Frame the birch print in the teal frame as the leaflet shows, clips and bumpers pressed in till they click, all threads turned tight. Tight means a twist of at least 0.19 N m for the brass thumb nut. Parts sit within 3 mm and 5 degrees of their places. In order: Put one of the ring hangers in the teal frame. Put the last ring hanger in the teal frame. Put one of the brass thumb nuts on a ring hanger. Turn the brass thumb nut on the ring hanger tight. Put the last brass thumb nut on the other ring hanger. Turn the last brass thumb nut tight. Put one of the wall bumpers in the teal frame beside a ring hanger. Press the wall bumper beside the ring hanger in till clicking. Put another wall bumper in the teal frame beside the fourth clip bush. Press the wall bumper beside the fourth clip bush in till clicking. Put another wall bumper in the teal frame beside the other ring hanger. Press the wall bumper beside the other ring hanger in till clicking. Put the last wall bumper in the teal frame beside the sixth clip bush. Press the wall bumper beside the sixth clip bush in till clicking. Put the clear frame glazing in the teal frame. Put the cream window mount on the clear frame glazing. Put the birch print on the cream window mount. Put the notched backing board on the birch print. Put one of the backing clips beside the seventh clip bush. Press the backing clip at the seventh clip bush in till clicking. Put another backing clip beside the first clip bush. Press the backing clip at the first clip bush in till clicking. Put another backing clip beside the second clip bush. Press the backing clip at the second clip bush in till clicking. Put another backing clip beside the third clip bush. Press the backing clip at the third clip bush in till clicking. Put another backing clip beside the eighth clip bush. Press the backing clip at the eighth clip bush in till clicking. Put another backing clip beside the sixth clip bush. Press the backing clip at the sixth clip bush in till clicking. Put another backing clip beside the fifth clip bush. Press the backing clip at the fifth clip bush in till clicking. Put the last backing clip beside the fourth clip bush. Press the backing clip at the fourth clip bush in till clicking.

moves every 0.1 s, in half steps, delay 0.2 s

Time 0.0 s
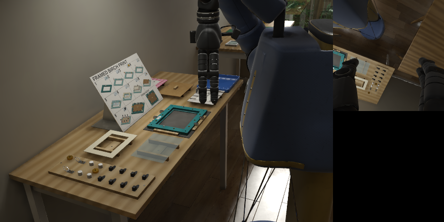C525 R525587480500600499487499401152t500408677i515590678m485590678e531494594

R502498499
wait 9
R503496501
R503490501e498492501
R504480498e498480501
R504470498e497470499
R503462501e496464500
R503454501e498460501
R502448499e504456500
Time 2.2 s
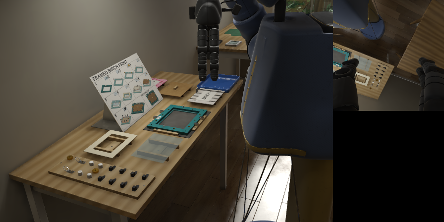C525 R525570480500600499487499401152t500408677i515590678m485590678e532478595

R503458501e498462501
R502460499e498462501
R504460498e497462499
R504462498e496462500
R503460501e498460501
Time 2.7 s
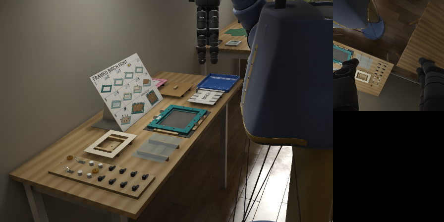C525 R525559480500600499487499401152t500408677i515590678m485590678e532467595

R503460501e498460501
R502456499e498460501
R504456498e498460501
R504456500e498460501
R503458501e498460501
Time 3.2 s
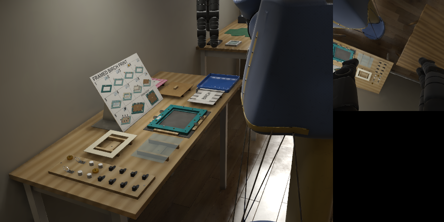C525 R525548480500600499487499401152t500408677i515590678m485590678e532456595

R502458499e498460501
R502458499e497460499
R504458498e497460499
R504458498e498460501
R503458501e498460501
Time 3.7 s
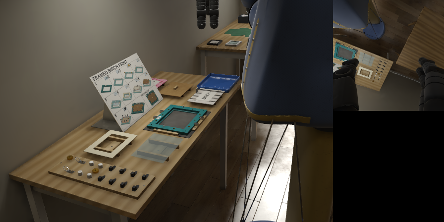C525 R525537480500600499487499401152t500408677i515590678m485590678e532445595

R503460501e496460502
R504466500e494462501
R504474498e491470500
R502482499e493482499
hold
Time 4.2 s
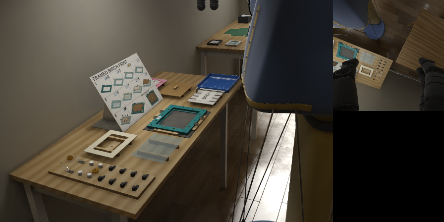C525 R525526480500600499487499401152t500408677i515590678m485590678e531434595

hold
hold
hold
hold
R501500502t500504500i500496500m500496500
R498502505t500512500i500488500m500488500
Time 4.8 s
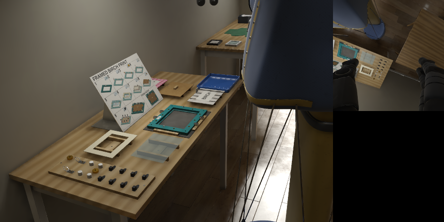C525 R525524480500600499487499401152t500408677i515590678m485590678e531432594

R487512515
R475522527500502500500t500510499i500490499m500490499
R460538546500504500500t500507499i500490499m500490499
R447552561500504500500t500506500i500489500m500489500
R431566574500504500500t500506500i500488500m500488500e444528564
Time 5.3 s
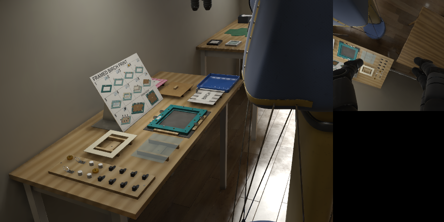C525 R521528485500600499486499401131t500422677i515576678m485576678e527433598

R424574582500506500500t500507500i500487500m500487500e445532570
R419576587501506502500t500508500i500488500m500488500
R418578589501506502500t500508500i500488500m500488500
R417580588501506502500t500508500i500488500m500488500
R416582588500506500500t500509500i500488496m500488496e454544570
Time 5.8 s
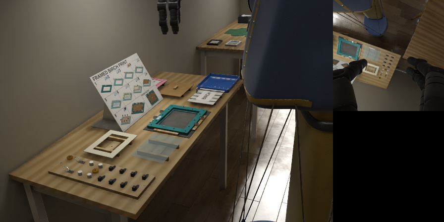C525 R500548507500600499481499402102t500433677i515557678m485557678e512442615

R416580588500506500500t500509500i500488490m500488490e461542567
R417580588501506502500t500510500i500487483m500487483e464544564
R417580586501506502500t500509500i500489487m500489487
R417580586501506502500t500511493i500489492m500489492
R415580587501506502500t500512488i500490498m500490498e471550556
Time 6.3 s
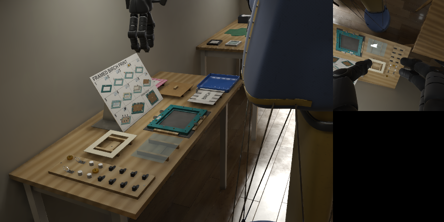C525 R476572532501600499476499403067t500447677i515536665m485536665e499454635

R415580587501506502500t500512485i500494499m500494499e474548552
R418576583501506502500t500512488i500495500m500495500e475550550
R419574580502506504500t500510493i500496500m500496500e475550545
R426568573502504504500t500507498e478548537
R439556562501504502500t500505500e481542531
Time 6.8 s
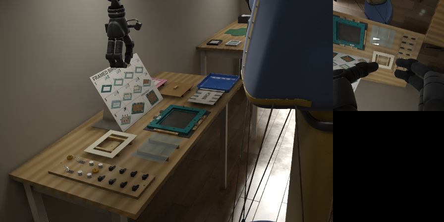C525 R452594557501600499470499405036t500466660i515525660m485525660e491468652

R455542545t500505500
R468526531501502502500i500499499m500499499
R483512515t500504499i500498499m500498499
R494504505t500500499i500499500m500499500
Rt500501499i500499500m500499500
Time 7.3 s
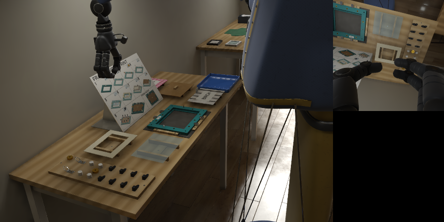C525 R438607571501600499467500405026t500474659i515522660m485522660e487478660

Rt500501501i500501501m500501501
Rt500501501i500501500m500501500
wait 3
R505496496
R504496494
R504496494
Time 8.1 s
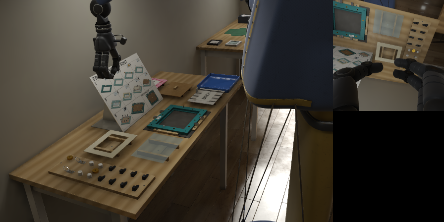C525 R437608572500600499467500405024t500476659i515522660m485522660e486479661

hold
hold
hold
B499504499
B496513497
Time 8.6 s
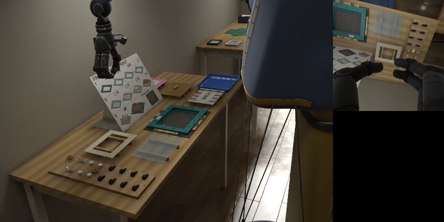C525 R438607571500600500467500405024t500476659i515522660m485522660e486479660

B492524493
R504496489 B488535491
B486544489
B484551487
B482557485
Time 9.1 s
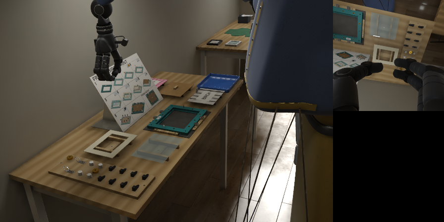C525 R440607562500600499465499406024t500476659i515522660m485522660e490478652

B480561484
B480562484
B480561484
B481558485
B483554486
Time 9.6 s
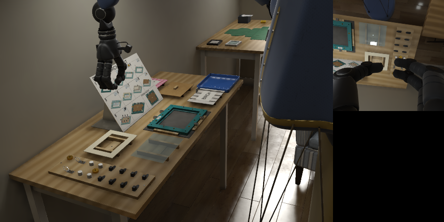C525 R446607539500600500460500408024t500476659i515522660m485522660e501479627

B485547488
B487539490
B490529492
B494518495
B498508498
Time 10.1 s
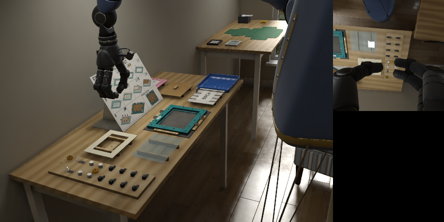C525 R450607520500600500456500410024t500476659i515522660m485522660e509479604

hold
hold
hold
hold
hold
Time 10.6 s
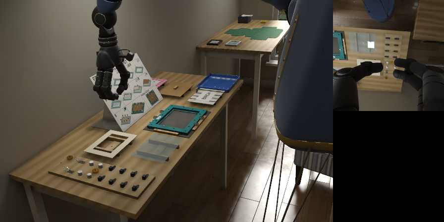C525 R450608519500600499455500411024t500476659i515522660m485522660e510479600

hold
hold
hold
hold
R496496500
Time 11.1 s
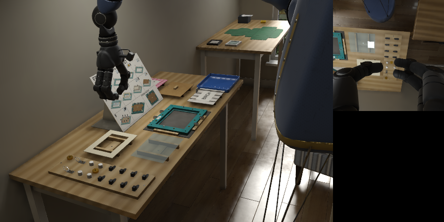C525 R450607518500600500455500411024t500476659i515522660m485522660e510479600

R488502503
R467530512
R448564519
R435590525e460564490
R429602530e458570487
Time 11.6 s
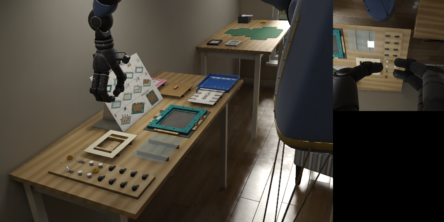C525 R445612521501600500455500411024t500476659i515522660m485522660e509481600

R429604530e457578485
R431604530e459582484
R431604530e461582480
R430604531e461588477
R429604530e464590473
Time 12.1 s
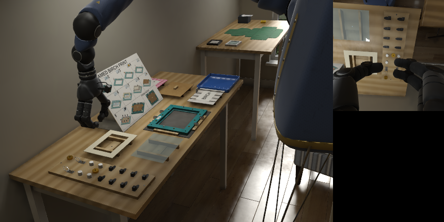C525 R425640530502600500455500411024t500476659i515522660m485522660e497500596

R429604530e465592468
R430604528e468596466
R435600528
R451586520e481600481
R469566511e488596496
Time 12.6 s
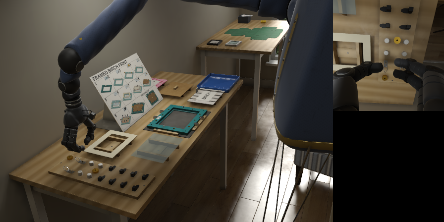C525 R406669538502600500455500411024t500476659i515522660m485522660e488523588

R489542505e495574503
R498520501e498544504
hold
hold
hold
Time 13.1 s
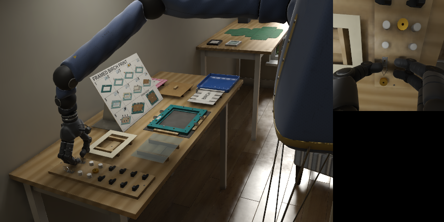C525 R400683542501600500455500411024t500476659i515522660m485522660e485542586

hold
R506506501
R510514505e501530509
R510516505501502502500e501536513
R508516505e503534508
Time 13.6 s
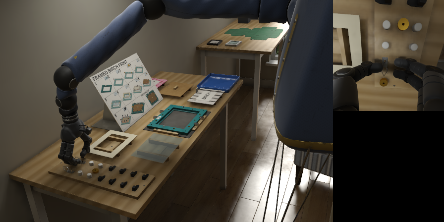C525 R400684542500600500455500411024t500476659i515522660m485522660e485543587

R506512501
R503510498
R501506497
R501506497
hold
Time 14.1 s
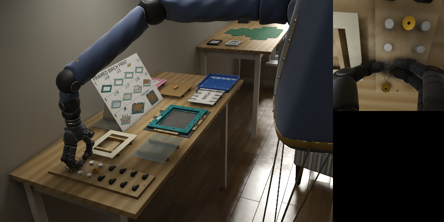C525 R401688543500600500454500411024t500476659i515522660m485522660e486549590

R503502498
Rm500501501
hold
Rt500504501i500497501m500497501
Rt500505500i500496500m500496500
R503500498i500495500m500495500
Rt500503500i500495500m500495500
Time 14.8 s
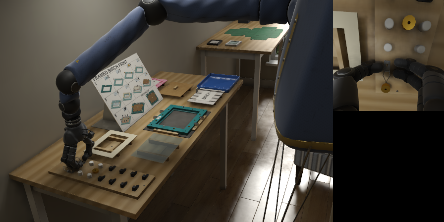C525 R401688543500600500454500411021t500478659i515521660m485521660e486549589

Rt500503500i500495500m500496500
Rt500498500i500496500m500496500
Ri500495500m500496500
Ri500495500m500501500
hold
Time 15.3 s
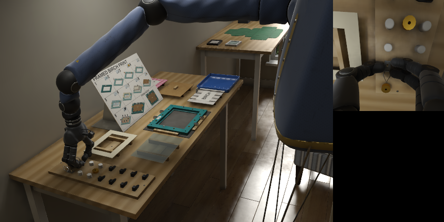C525 R401688543500600500454500411012t500481658i515514660m485515660e486549590

Ri500496501
Rt500501500i500501500m500500501
Rt500504499i500500499m500498499
Ri500499499m500497499
Rt500504499
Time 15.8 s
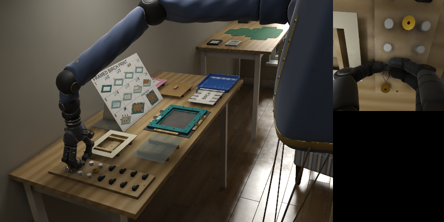C525 R401688543500600500454500411012t500479658i515510660m485516660e486549589

Ri500497499
Rm500499500
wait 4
R501494497
R501492497
R502488496t500504498i500496498
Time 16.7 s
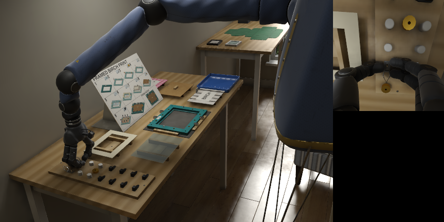C525 R401688543500600500454500411010t500480658i515512660m485514659e486549589

R503482498
R502476499
R503470501
R512454507
R525442517
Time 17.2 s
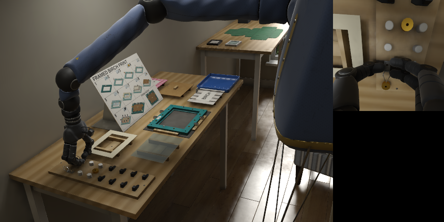C525 R401685543500600500454500411010t500481659i515512660m485514659e486547590

R551454538e524462559
R573476558e535472584
R593490573e546484601
R600496581499498498500e554486606
R605500582e560490604
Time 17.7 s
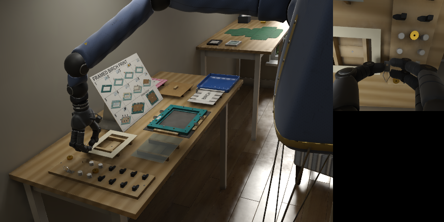C525 R412675551499600500454500411010t500481659i515512660m485514659e493537605

R604498583e565484596
R604498580
R604496580
R604496583e575494587
R604500583e580492584
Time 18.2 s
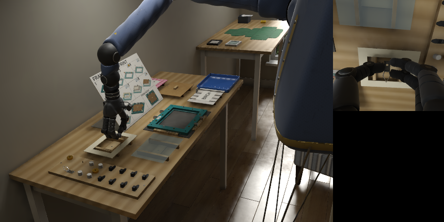C525 R439675573499600500455499411010t500481659i515512660m485514659e511532634

R603498581e585494581
R603498581501498497500e590498577
R595502574e588502569
R586512566
R561524546e566542550
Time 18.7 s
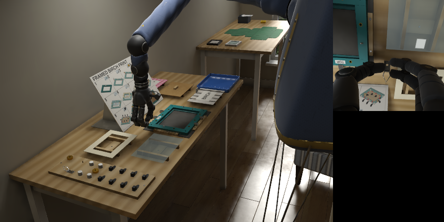C525 R468675597499600500456499410010t500481659i515512660m485514659e535529658

R536534527e546566537
R516530511e527562523
R503518501i500495498m500500501e512540511
hold
R502498496
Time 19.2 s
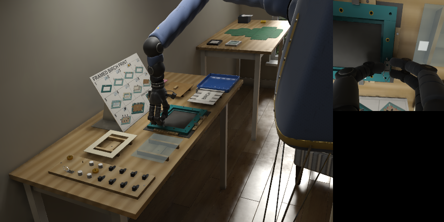C525 R482682608500600500456500410010t500481659i515512660m485514659e550539670

hold
hold
R503500498
R507504496501498502500
R510504493
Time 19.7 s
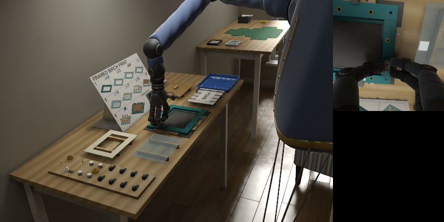C525 R482683608500600500456500410010t500481659i515512660m485515660e551541670

R510500493
R507500496
hold
hold
R499500498m500498500
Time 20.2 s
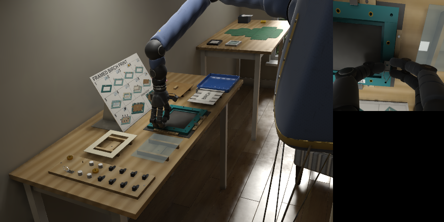C525 R484684608500600500457500410010t500481658i515512660m485515660e551542671

R501500497
hold
hold
R503500498
R503502498
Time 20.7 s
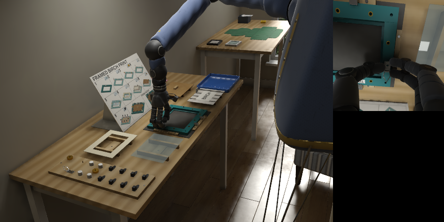C525 R484684608500600500457500410009t500481658i515511660m485514661e551542671

R502502499
Ri500497499m500497498
Rt500503499
hold
Rm500498499
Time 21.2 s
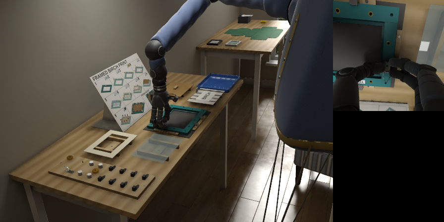C525 R484684608500600500457500410008t500482658i515510659m485513660e551543671

hold
hold
R501496497
R501492497
Rm500499500
Rt500502499i500498499
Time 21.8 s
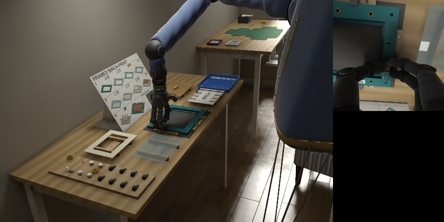C525 R484684608500600500457500410007t500482658i515510660m485513660e551542671

hold
hold
R505496497500494500500
R507496496498492501500
R505498497
R502500496500498500500
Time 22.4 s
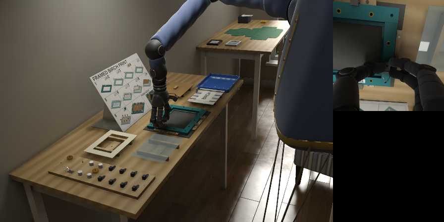C525 R484684608500600500458500409007t500482658i515510660m485513660e552542671

R501500497
R499500498
hold
R502498496
hold
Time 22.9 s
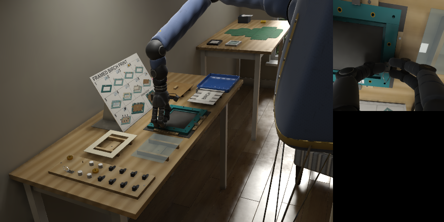C525 R484684608500600500461500408007t500482658i515510660m485513660e552543671

R503498498
hold
R500498500
Rm500500501
R501498497
hold
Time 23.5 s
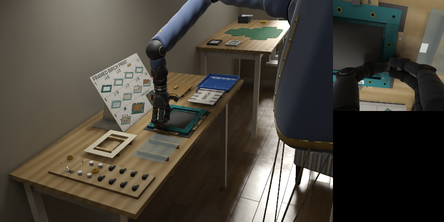C525 R485685608499600500461500408007t500482658i515510660m485513660e552543671

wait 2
R502498496
R501502497500502500500
R501506497500504500500
R501506497500504500500
R501504497500504500500
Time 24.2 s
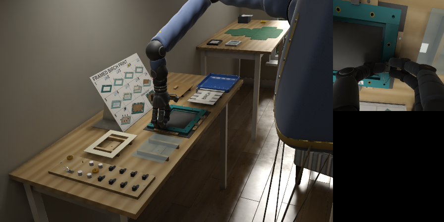C525 R484685607500600500460500408007t500482658i515510660m485514661e552543671

R503502498500504500500
R503502498500504500500
hold
hold
R502498499t500503499i500497498m500499499
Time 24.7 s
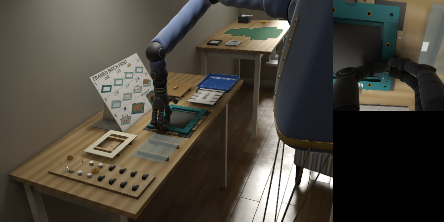C525 R484687607500600499457499410007t500482658i515510660m485513661e552544671

hold
Ri500497499
R501496497
hold
hold
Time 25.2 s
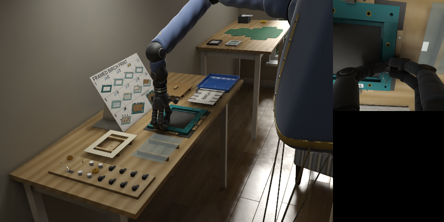C525 R484687608500600499456499410007t500482658i515510660m485513660e552545671

Rt500501499i500499499
Rt500501500i500499500
Rt500499500i500501500m500501500
Rt500497500i500503500m500503500
Rt500495500i500505500m500505500
Rt500493500i500509500m500507500
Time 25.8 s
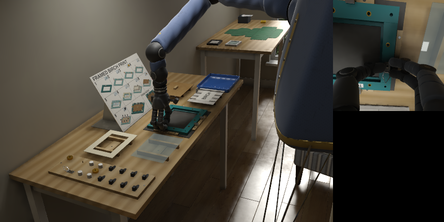C525 R484687608500600499456499410007t500482658i515510660m485513660e552545671

Rt500496500i500510500m500507500
hold
hold
hold
R502496496
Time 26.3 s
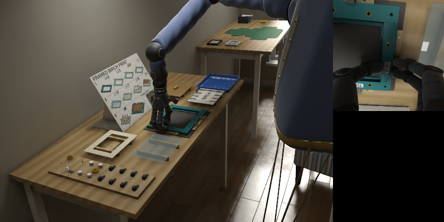C525 R484687608500600499456499410024t500476658i515521660m485522660e552544671

R502490496
R502482499
R502472499
R495462492
R480448480502498499500
R459448462502498499500
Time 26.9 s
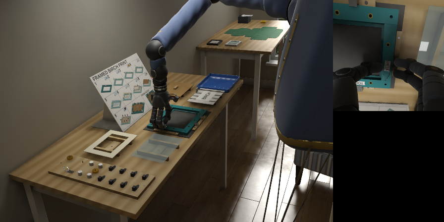C525 R485684607500600499456499410024t500476658i515522660m485522660e553543672

R433470436e427486454
R414490418500498500500e402496433
R404496410500496500500e400504426
R404496410e404508422
R406496411501498502500e409510418
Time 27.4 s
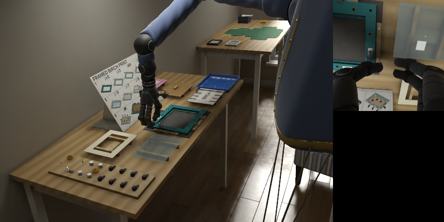C525 R470675595500600500458500409024t500476658i515522660m485522660e538538662

R406496411e414512415
R406498411501498502500e418512410
R404496410498496501500e422514405
R404496410e427516402
R404498410501498502500e430518395
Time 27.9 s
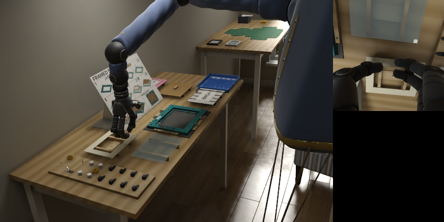C525 R443675571500600500460500408024t500476658i515522660m485522660e512540638

R404498410501498502500e434520390
R404496410499498503500e440516384
R405496412500498504500e445520378
R409506414502498503500e449532373
R413518418501496502500e455542367
